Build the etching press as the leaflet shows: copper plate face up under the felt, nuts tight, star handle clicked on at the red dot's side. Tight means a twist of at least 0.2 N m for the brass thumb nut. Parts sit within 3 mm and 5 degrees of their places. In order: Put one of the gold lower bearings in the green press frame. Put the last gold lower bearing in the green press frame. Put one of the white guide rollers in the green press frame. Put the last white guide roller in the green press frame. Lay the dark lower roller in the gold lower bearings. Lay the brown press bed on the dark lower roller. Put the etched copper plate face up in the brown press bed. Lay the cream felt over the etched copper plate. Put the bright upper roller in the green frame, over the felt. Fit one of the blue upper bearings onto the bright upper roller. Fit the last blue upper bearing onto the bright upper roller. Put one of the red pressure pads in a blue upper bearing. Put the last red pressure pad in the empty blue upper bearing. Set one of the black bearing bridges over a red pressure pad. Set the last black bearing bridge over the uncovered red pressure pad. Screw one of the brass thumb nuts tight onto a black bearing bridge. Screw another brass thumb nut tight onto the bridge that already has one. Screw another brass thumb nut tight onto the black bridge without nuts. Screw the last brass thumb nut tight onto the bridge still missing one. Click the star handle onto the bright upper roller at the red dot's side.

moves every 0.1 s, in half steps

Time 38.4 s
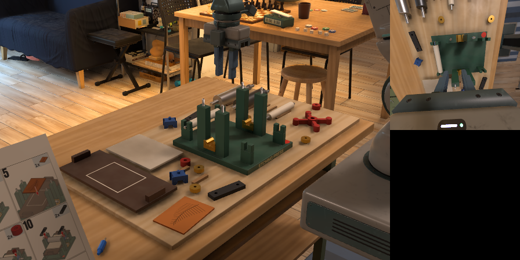C525 R519605548499600498575499434031e572502496

hold
R503502504
R515496516
R532494535500500500505
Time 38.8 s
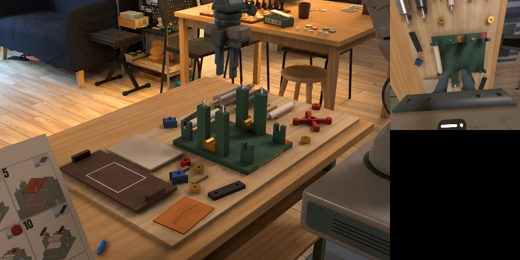C525 R520605549500600498575499434031e572502496

R555506560
R570524577
R578538586
R580542590502500500500
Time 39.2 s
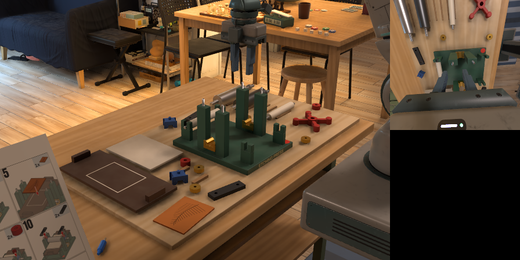C525 R533608563499600497575499434036e575504503

R584542589
R584544589502502498500
R582548589
R578554586
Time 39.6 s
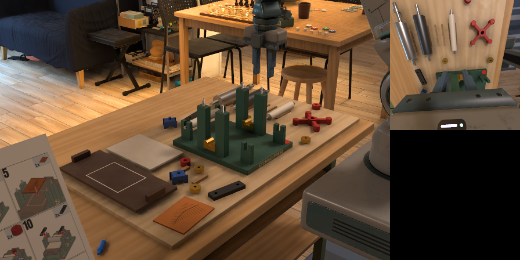C525 R549617581500600498574498433036e576509516

R570560575
R559568563e506538556
R545576547502500500500e501540551
R532578535e498540545
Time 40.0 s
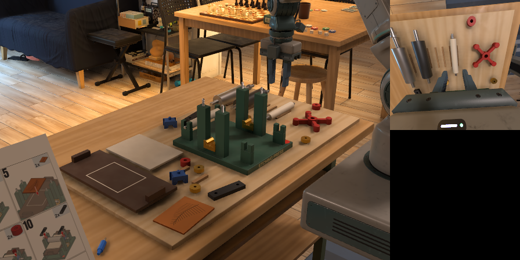C525 R561629594500600498574498433036e578518528

R520570521
R510556510
R502534502
hold
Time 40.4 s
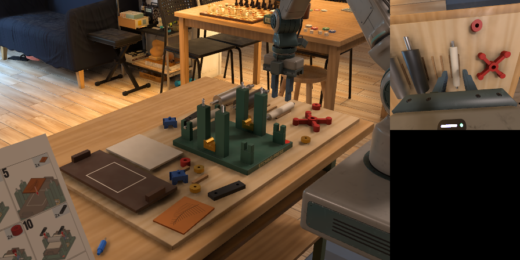C525 R564641597500600498574499433036e577524535

hold
hold
R500502500
R500512500
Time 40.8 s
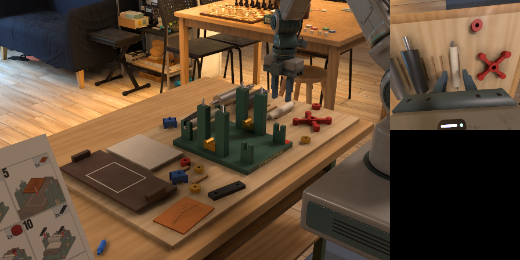C525 R564641597500600499574499433036e577524535

R500528500
R500540498502502500500
R500542498
R500536498
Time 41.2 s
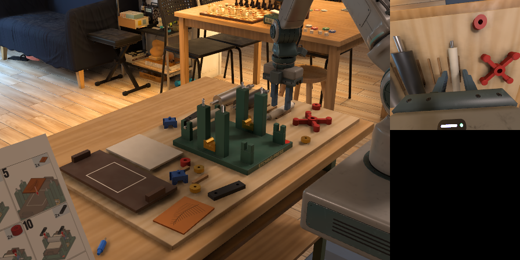C525 R564648597501600499574499432036e576527537

R500526500
R500516502
hold
R500502500
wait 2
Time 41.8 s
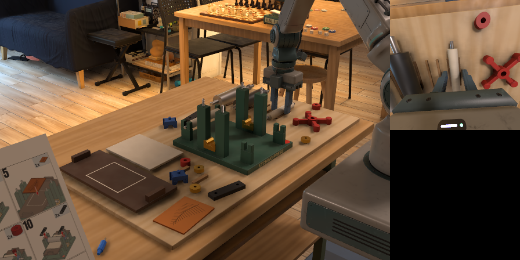C525 R564650597501600500574499432036e576529539

R500502500500500500464
hold
hold
hold
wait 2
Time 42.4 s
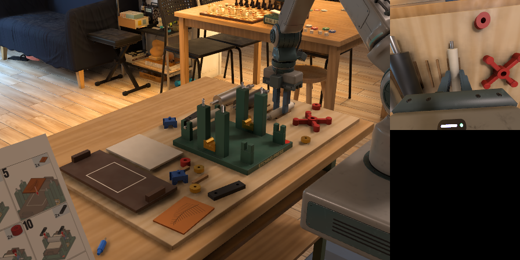C525 R564650597501600500574499432021e576529539

R500478500
R500454498
R499426496
R499416492
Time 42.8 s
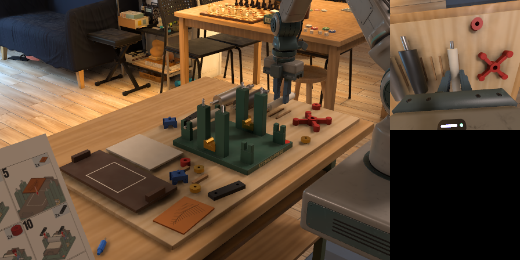C525 R564640596500600500574500432021e577524535

R496410487
R492412479e507448444
R490416467e506450440
R485420458e509450436
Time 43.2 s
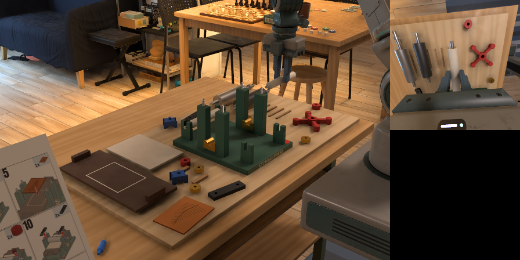C525 R562622591500600500574500432021e579514524

R482426442e512448429
R477430427
R470440408
R465450392
